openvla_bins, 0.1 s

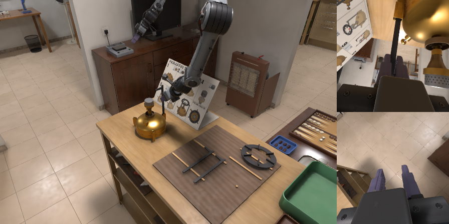R -247 -514 1633, -63 65 42, -7 -59 81, 36. L -24 -73 1257, -46 26 85, -75 41 -53, 11. Base. Camera 854, -2 -81 -59

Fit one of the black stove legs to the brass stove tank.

128 128 128 128 128 128 97 128 129 129 128 128 128 0 128 128 128
